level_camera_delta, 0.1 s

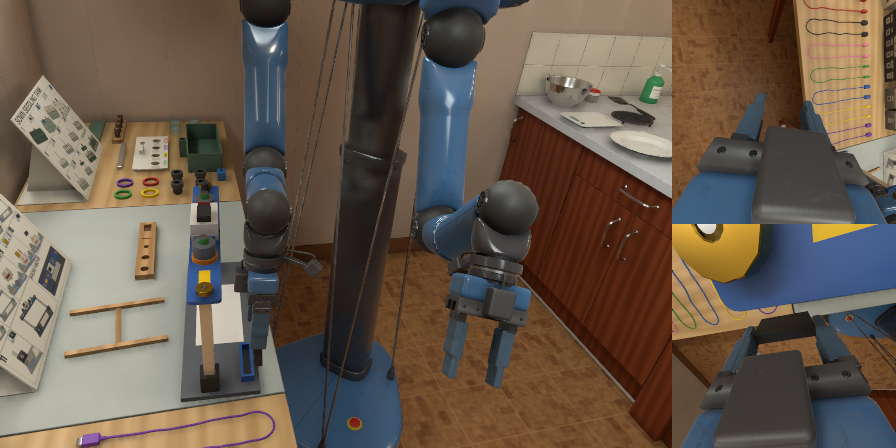R -88 648 689, -6 98 -20, -18 18 97, 79. L 222 501 475, -16 81 -56, -98 -18 3, 51. Base. Camera 813, 4 52 85, 100 -8 0

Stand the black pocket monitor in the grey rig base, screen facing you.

R485539530512499504490 L500500500 B500500500
